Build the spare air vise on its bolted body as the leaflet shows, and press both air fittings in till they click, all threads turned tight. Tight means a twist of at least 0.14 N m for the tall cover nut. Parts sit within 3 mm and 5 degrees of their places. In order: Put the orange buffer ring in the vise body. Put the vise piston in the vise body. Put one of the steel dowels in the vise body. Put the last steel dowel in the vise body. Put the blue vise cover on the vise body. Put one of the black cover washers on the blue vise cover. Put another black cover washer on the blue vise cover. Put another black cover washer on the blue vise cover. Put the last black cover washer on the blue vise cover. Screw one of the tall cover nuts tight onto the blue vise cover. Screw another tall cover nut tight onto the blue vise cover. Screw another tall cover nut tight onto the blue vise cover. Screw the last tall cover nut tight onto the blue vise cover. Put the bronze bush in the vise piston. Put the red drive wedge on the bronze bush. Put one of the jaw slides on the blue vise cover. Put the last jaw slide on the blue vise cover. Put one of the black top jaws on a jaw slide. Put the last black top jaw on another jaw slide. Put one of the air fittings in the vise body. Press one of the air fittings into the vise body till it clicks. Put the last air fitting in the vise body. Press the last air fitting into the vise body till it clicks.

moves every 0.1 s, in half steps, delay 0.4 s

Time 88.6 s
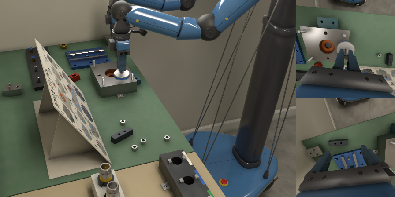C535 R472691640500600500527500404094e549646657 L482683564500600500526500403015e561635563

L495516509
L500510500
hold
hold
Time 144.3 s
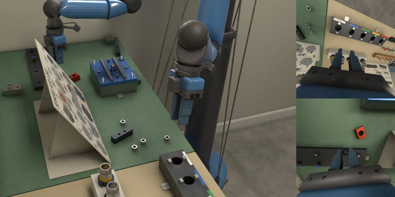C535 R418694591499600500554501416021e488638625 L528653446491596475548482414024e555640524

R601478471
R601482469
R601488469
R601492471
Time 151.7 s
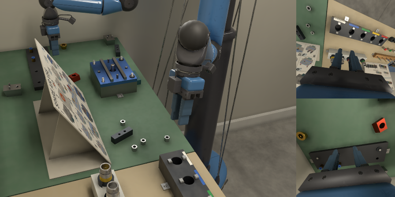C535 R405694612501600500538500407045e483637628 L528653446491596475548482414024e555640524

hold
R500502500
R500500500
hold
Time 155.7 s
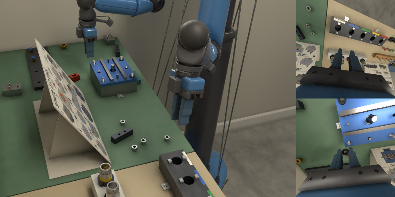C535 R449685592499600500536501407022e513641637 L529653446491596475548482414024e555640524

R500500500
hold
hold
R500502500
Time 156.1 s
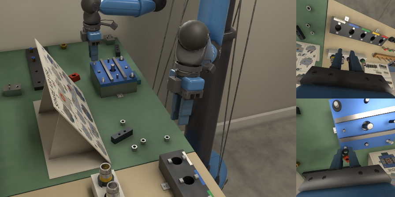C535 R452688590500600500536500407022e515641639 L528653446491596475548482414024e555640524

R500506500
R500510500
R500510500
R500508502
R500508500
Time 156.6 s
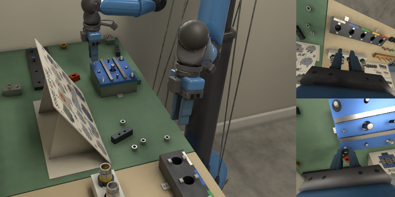C535 R452689590500600500536500407022e515641639 L528653446491596475548482414024e555640524

R500510500
R500510500
R500508500
R500510500
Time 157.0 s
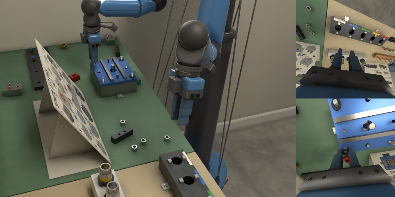C535 R452691590500600500536500407022e515641639 L528653446491596475548482414024e555640524

R500510500
R500508500
R500506500
hold
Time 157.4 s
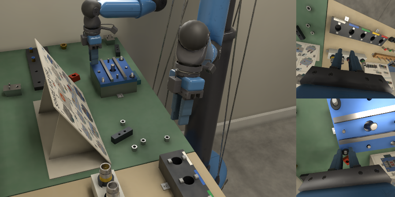C535 R452693590500600500536500407022e516641639 L528653446491596475548482414024e555640524

hold
R500502500500502500510
R500502500500502500509
hold
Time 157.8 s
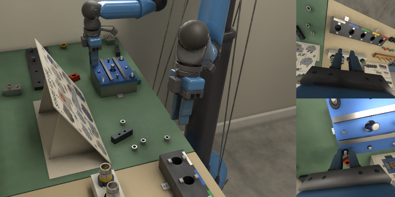C535 R452694590500600500536500407022e516641639 L529653446491596475548482414024e555640524

hold
hold
hold
hold
hold
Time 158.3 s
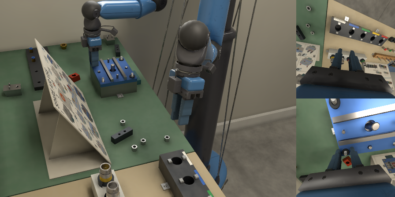C535 R452695590500600500535500406032e516641639 L528653446491596475548482414024e555640524

R500482500
R494462499500500500514
R468462488
R443474477
R422496472
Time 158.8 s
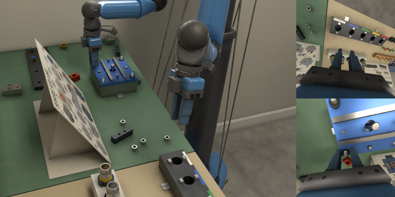C535 R452695590500600500535500406031e516641639 L528653446491596475548482414024e555640524

R411514467
R409522466
R409522468
R413522469
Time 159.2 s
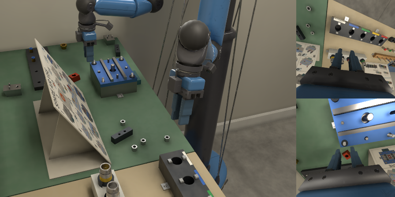C535 R446688588500600500535500406033e510641634 L529653446491596475548482414024e555640524

R420522472
R434524476
R453526482
R475526491
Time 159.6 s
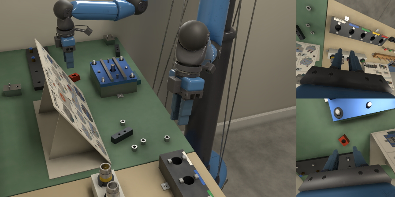C535 R426692581501600500535500406045e493639624 L528653445491596475548482414024e555640524

R492520497
R500510500
hold
hold
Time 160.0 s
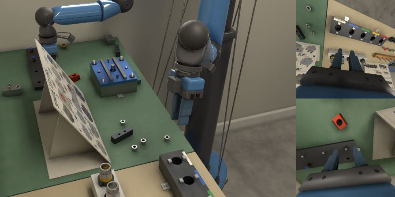C535 R411698576501600500535500406045e479634616 L528653446491596475548482414024e555640524

R500500500
hold
hold
hold
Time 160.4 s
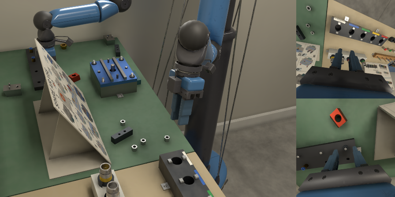C535 R410700575500600500535500406045e478634616 L528653446491596475548482414024e555640524

hold
R502514500
R502530500
R500530500500498500500
R500522500
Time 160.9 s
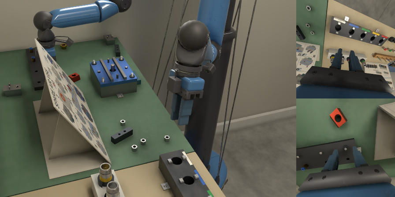C535 R410701575500600500535500406045e478634616 L528653446491596475548482414024e555640524

hold
R500502500
hold
R502500502500500500466
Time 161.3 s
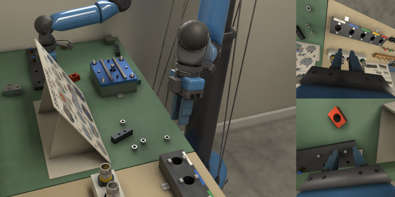C535 R410705575500600500536500407045e478633615 L528653446491596475548482414024e555640524

hold
R500500500
hold
hold
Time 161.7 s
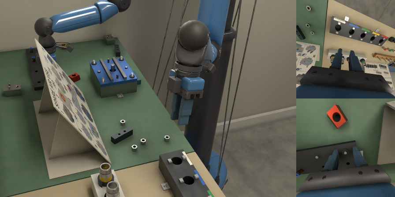C535 R410707575500600500536500407045e478633615 L528653446491596475548482414024e555640524

hold
hold
hold
hold
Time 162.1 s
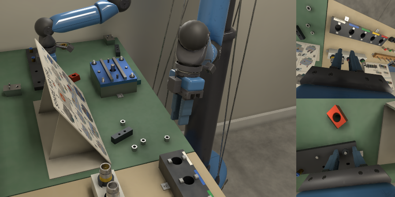C535 R410707575500600500536500407035e478633615 L528653446491596475548482414024e555640524

hold
R502478502
R508458503
R536452513
R569454519
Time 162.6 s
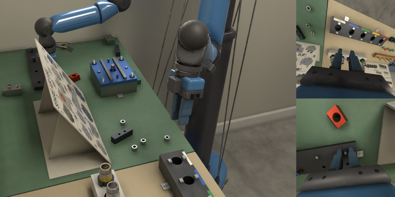C535 R410707575500600500536500407022e478633615 L528653446491596475548482414024e555640524

R590462508
R598470491
R597474471
R593476455
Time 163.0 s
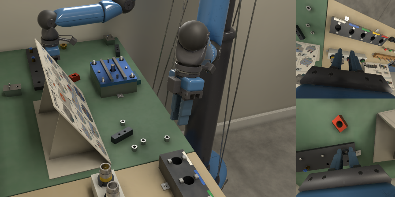C535 R415698577500600500536500407022e482635618 L528653445491596475548482414024e555640524

R590478450
R588478450
R586476450
R585480454
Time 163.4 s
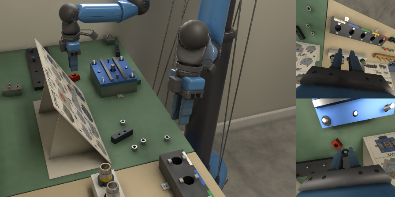C535 R436691573499600500536500407022e497640624 L529653446491596475548482414024e555640524

R571488460
R554498469
R532512482
R513520492
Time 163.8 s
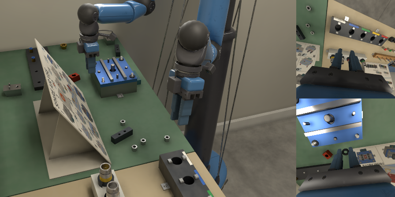C535 R455686562499600500536501407022e503640625 L528653445491596475548482414024e555640524

hold
R500502500
hold
hold
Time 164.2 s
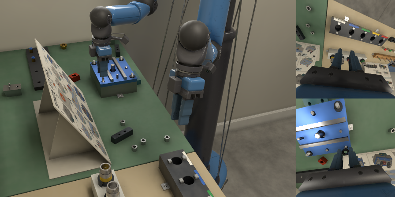C535 R465687557500600500536500407022e504641625 L529653445491596475548482414024e555640524

hold
R500504500
R500508500
R500510500
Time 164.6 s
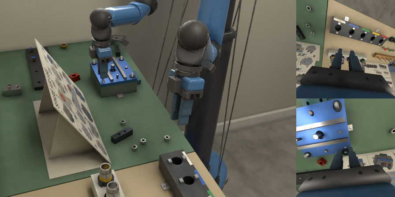C535 R465688557500600500536500407022e504641626 L528653446491596475548482414024e555640524

R500510500
R500508500
R500508500
R500508500
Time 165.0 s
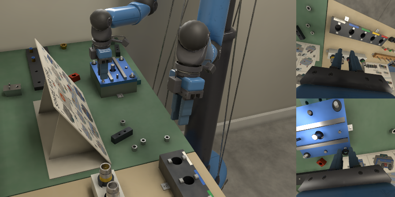C535 R465689557500600500536500407022e505641626 L528653446491596475548482414024e555640524

R500508500
R500510500
R500510500
R500508500
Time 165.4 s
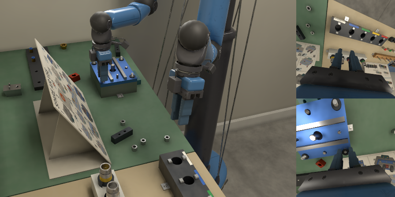C535 R465692557500600500536500407022e505641626 L528653446491596475548482414024e555640524

R500508500
R500506500
hold
hold
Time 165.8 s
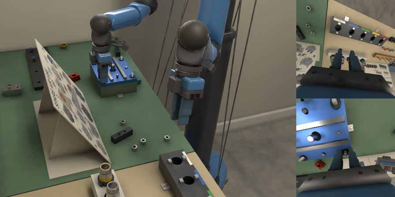C535 R465694557500600500536500407022e505641626 L528653446491596475548482414024e555640524

R500502500500502500510
hold
R500502500500500500500
hold
hold
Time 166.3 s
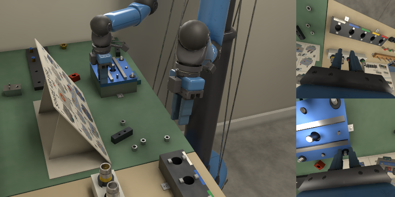C535 R465694557500600500536500407022e505641626 L528653446491596475548482414024e555640524

hold
hold
hold
R500482502
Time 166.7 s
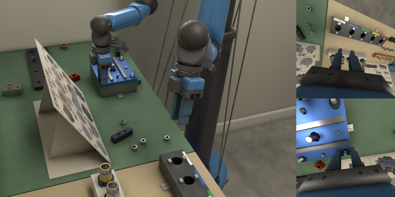C535 R465695557500600500536500407032e505641626 L528653446491596475548482414024e555640524

R502462498500496500507
R513454474500480500500
R523458448500464500500
R531476431500450500500
R538496420500442500500
R539510416500438500500
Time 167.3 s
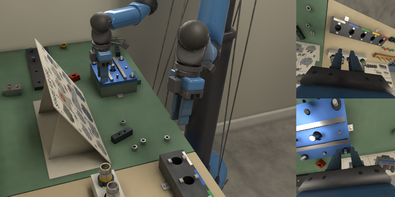C535 R465691557500600500537500407032e505641626 L528653446491596475548482414024e555640524

R538520418500438500500
R538530418500438500500
R538536420498440498500
R536538425498444498500
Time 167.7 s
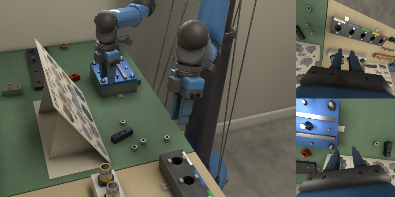C535 R472685542500600500567500426039e502639616 L528653446491596475548482414024e555640524

R533538431498448500500
R525536446498458500500
R517536463500472500500
R510530481500484500500
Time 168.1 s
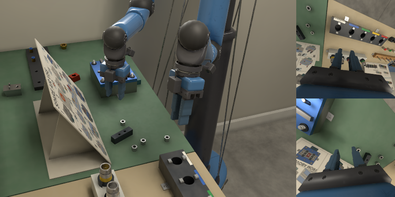C535 R480692524500600500594500465039e501635601 L528653446491596475548482414024e555640524

R503522494
R500512498
hold
hold
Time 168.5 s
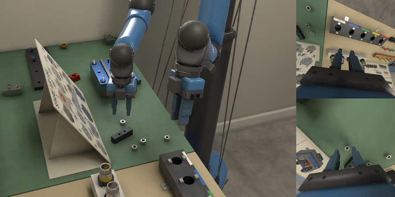C535 R486700512500600501600500497039e501629589 L528653445491596475548482414024e555640524

hold
hold
R500514502498504500500
R501528504498510500500
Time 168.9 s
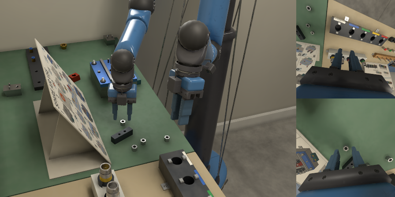C535 R487703511500600500600500499039e501628587 L528653446491596475548482414024e555640524

R501528504500510500500
R500518502500506500500
R502510500
R502502500500502500500
hold
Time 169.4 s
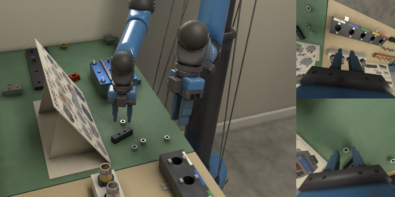C535 R487706511500600500600500496039e501628588 L528653445491596475548482414024e555640524

R500498500500500500469
hold
hold
hold
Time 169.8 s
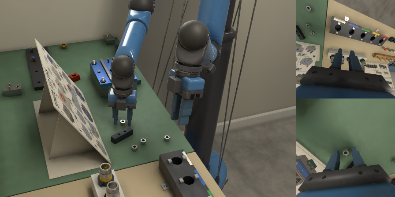C535 R487709511500600500600500492039e501627587 L528653445491596475548482414024e555640524

hold
hold
hold
hold
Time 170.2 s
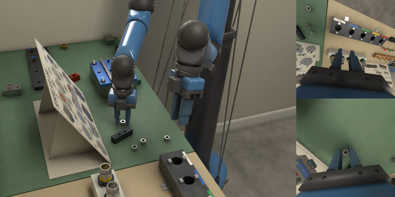C535 R487709511500600500600500492019e501627587 L528653446491596475548482414024e555640524

R499482506500498500500
R498462514500494500500
R497454541500482500500
R495454571500470500500
R493458588502462500500
R492460594502460500500
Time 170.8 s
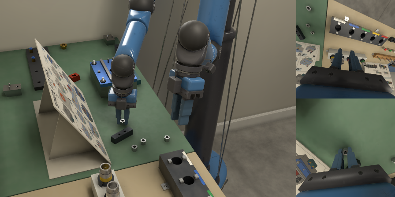C535 R487707512500600500600500493016e501628588 L528653445491596475548482414024e555640524

R492462594502460500500
R492462594502460500500
R494464594502458500500
R494468594502458500500
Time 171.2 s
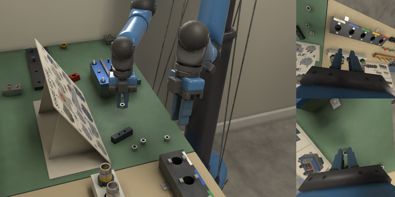C535 R486697525500600499599500513016e503636603 L528653445491596475548482414024e555640524

R492472596502458500500
R491476600502456500500
R493482600500456502500
R493488600500456502500
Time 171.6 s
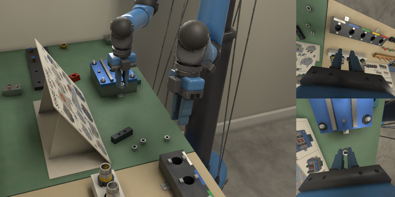C535 R484689545500600499590500543016e506640622 L528653446491596475548482414024e555640524

R491494600502456500500
R493498600502456500500
R492500596502458502500
R494500590500460502500
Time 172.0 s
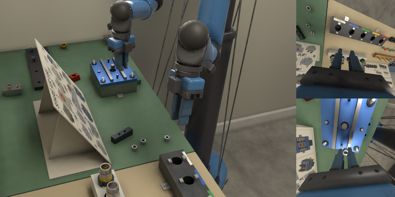C535 R483683567500600499572501570016e512641640 L528653446491596475548482414024e555640524

R496508573500466500500
R495516555502476500500
R496520531502488502500
R499520510500496502500
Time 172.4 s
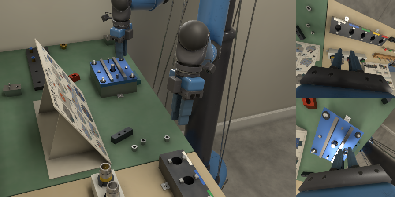C535 R481682588500600500545500589016e523638656 L528653446491596475548482414024e555640524

R500514502500498500500
hold
hold
hold
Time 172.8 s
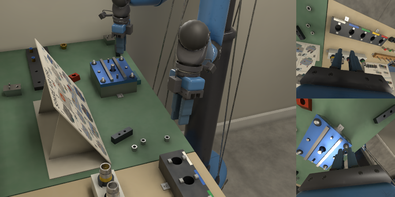C535 R481685601500600500527500596016e533634661 L529653446491596475548482414024e555640524

hold
R500500500
R500504500
R500508500
R500508500
R500508500
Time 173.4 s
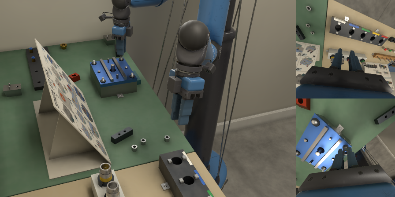C535 R481687601500600500526500596016e533634661 L528653446491596475548482414024e555640524

R500508500
R500508500
R500512500
R500512500
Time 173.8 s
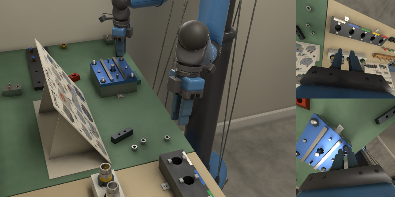C535 R481688601500600500526500596016e533634661 L528653446491596475548482414024e555640524

hold
hold
R498502500500548500500
R498502500500596500500
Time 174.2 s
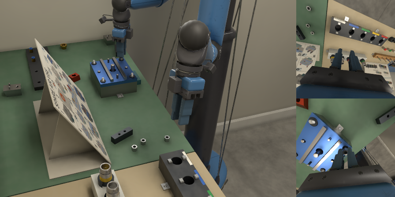C535 R481690601500600500526500596016e533634661 L529653446491596475548482414024e555640524

R498502500500612500500
R498502500500612500500
R498502500500612500500
R498502500500614500500
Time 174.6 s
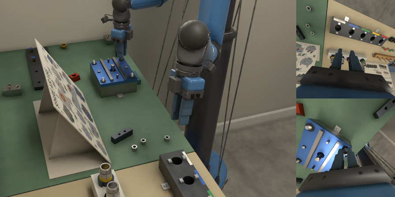C535 R481690601500600500550500587016e533634661 L529653446491596475548482414024e555640524

R498502500500614500500
R500502500500614500500
R500502500500614500500
R500502500500614500500
